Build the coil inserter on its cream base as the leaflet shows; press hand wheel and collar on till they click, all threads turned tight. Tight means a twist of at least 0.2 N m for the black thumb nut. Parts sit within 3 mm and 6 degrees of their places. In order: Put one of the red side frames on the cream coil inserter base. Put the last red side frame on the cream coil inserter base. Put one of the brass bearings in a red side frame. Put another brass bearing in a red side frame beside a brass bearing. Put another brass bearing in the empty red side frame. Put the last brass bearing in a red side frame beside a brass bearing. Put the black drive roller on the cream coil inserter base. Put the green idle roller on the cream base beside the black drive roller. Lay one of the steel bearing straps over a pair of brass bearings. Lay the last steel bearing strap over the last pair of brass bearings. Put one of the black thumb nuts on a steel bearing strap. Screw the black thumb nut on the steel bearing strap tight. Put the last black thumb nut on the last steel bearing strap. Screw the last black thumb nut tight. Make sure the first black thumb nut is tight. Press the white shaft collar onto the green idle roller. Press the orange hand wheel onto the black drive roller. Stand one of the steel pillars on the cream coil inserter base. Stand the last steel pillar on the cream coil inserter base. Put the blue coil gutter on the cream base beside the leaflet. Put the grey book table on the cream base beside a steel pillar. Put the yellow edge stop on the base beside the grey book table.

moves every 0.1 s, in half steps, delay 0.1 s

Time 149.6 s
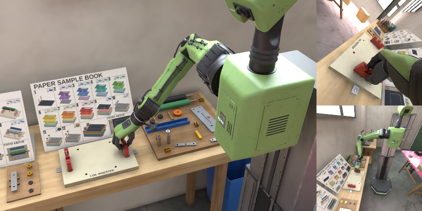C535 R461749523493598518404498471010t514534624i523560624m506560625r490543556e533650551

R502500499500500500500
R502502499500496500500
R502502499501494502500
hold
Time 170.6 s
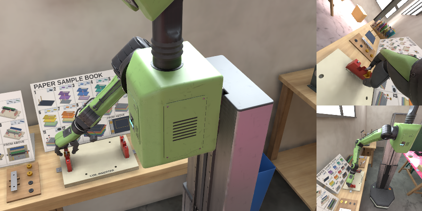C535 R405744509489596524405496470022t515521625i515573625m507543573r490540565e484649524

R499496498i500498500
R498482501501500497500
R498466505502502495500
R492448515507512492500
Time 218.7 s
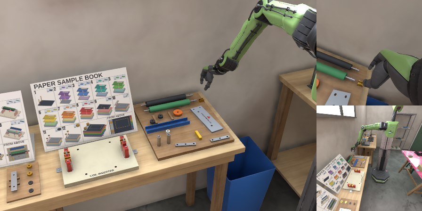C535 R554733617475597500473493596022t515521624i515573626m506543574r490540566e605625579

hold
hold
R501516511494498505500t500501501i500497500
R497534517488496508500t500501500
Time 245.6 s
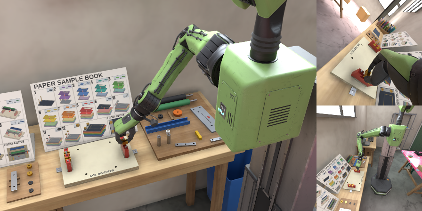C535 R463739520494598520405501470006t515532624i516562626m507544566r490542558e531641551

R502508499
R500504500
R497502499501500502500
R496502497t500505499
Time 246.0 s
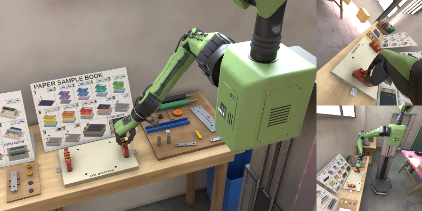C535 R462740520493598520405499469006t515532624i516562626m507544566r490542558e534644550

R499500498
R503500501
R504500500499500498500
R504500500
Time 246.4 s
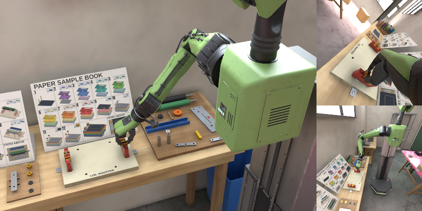C535 R462741520492598520405499469006t515531624i516562626m507544566r490542558e534645550

hold
R499500498
R498500496
R496500497501500502500
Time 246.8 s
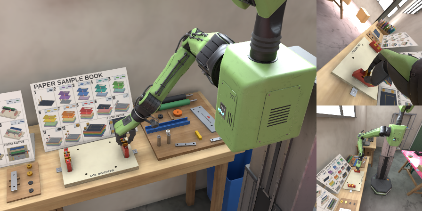C535 R463741520493598520405499469006t515531624i516562626m507544566r490542558e534644550

R499500498
R502500499500500500500
R504500500499500498500
R504500500
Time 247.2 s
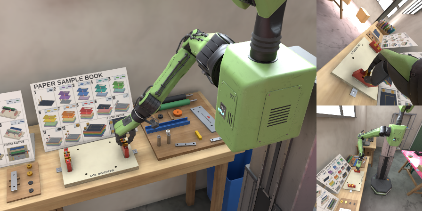C535 R463741519492598520405499470006t515531624i516562626m507544566r490542558e535645550

R502500499497500499500
R499500498496500500500
R498500501493500499500
R498500501491500500500
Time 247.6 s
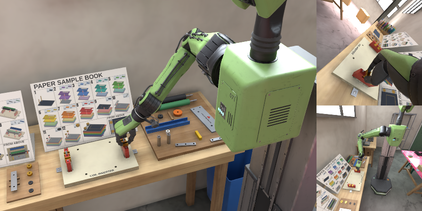C535 R463741519493598518405499470006t515531624i516562626m507544566r490542558e534644550

R499502503490500498500
R502502504490500498500
R500502504490500498500
R499502503491500500500
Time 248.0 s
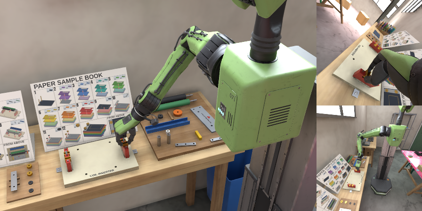C535 R463741520494599511405498470006t515531624i516562626m507544566r490542558e533642550

hold
R500502500
R500500500
hold
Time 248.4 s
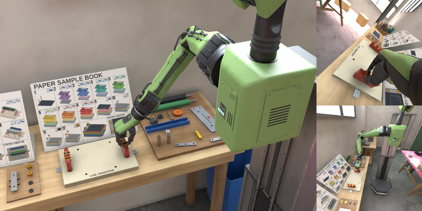C535 R463742520494600508405497470006t515531624i516562626m507544566r490542558e533642551

R500500500
R500504500496502502500
R500510500493504503500
R500510500
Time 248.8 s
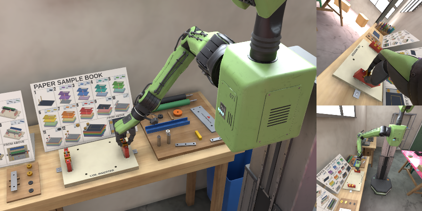C535 R462742520494600506405496471006t515531624i516562626m507544566r490542558e533643550

R501510497497500504500
R499508498
R500506500501500502500
hold
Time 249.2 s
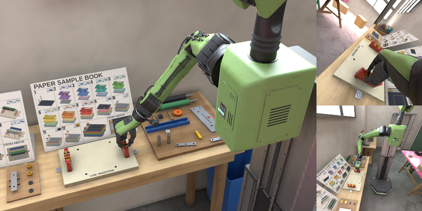C535 R463744520491600504404493471006t515531624i516562626m507544566r490542558e536647549

hold
Ri501495499
Rt500502500i500498500
Rt500499500i500501500
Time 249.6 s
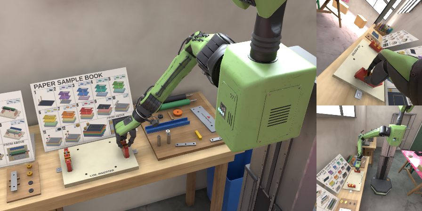C535 R463744520491599505404493471006t515532624i516562626m507544566r490542558e537647549

Rt500498500i500502500
R500502500t500496500i500503500
Rt500495500i499504500
Rt500491500i499510499m500500502r500499504
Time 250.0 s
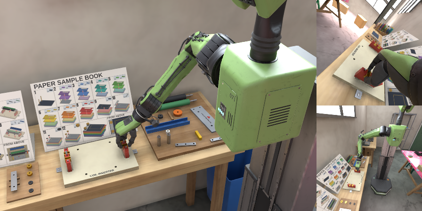C535 R463744520491599505404493471010t515529624i516564626m507544566r490542558e537647549

Rt500493500i499508499m499501504r500499505
Rm499499506r500499505
Ri500501500m500499505r500499504
R499498498m500500502
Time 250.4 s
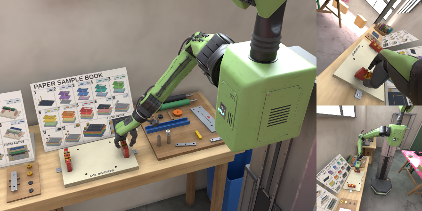C535 R463744520491599505404493471022t514521624i515573625m506544571r490541563e537647549

R498488501500500496500m500500502r500500502
R498476501503500492500m500500502
R497462499506502486500
R496458497511504481500
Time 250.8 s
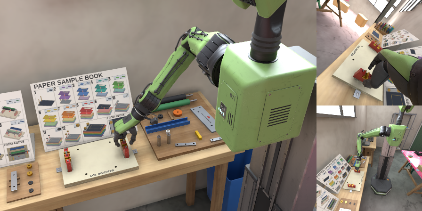C535 R462741520495600506404497471023t514520624i515573625m506544574r490540566e533643550

R497462495518508487500
R498468492522510494500
R502474495520510499500
R504478498516508501500
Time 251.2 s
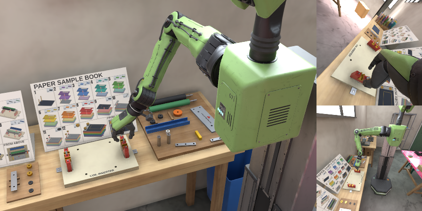C535 R462734519503598518403507477023t514520624i515573625m506544574r490540566e518628551

hold
hold
hold
Rt501499500i500501501m500500501
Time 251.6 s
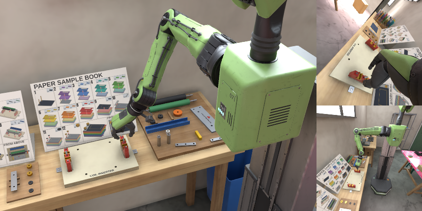C535 R462732520503597523402508481023t514520624i515573625m506544574r490540566e514625550

R500498500t500493501i501509502m499501512
Rt500481501i502520501m498513533
Rt500473499i505524499m499542546
Rt501475498i504519498m500554537
Ri506513498m502547516
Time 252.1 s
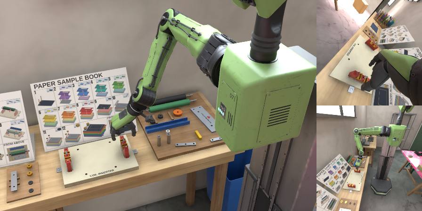C535 R462732520503597524402508481057t515503625i517593627m504558610r490540566e513625550

Rm502526502
hold
hold
hold
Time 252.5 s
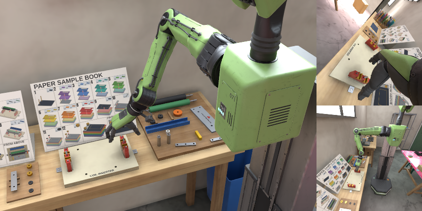C535 R462732520503597523402508481096t515488623i523604625m507606626r490540566e513625550

hold
R497486499509504505500t500510502i501495501m500495500
R491472500517508507500t500517502i501488501m500488500
R476448505527510516500
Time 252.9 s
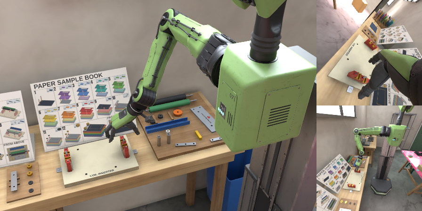C535 R462730520502596527402507483093t516493624i524599626m507603626r490540566e513625550

R456430514535512521500t499510500m500489500
R433420528533512526500t499509500i500494499m500489500
R413418540529512528500t500511499i500491499m500488499e489494496
R406416545526510527500t500511500i500491500m500488500e508510503
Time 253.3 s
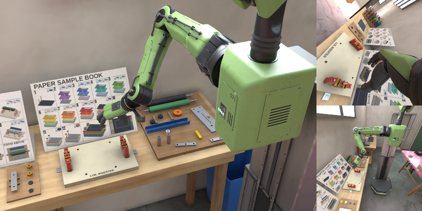C535 R451716525491588548401495491064t515509625i524588626m507588626r490540566e509622548

R407412547524510526500t500510500i500489500m500488500e500502500
R412406547524512526500t500499500i500499500m499500500e500502500
R415400550523514525500t500504499i499497499m500498499r500500499e496500497
R425396552520516524500t500501500i500496500m500496500r500500501
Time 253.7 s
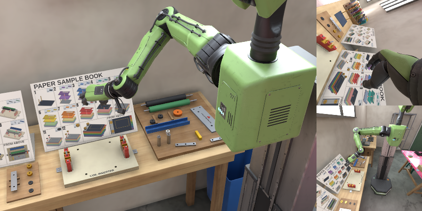C535 R432698535480575563403477497047t515517625i524580626m506578625r490540566e510623549

R432390557520518524500t500504500i500495500m500495500r500500501
R443390561519522522500i500495500m500496500
R452388565517526521500t500503500i500498500m500499500r500500499
R466390572513530518500t501509498i500496499m500496499r500500497
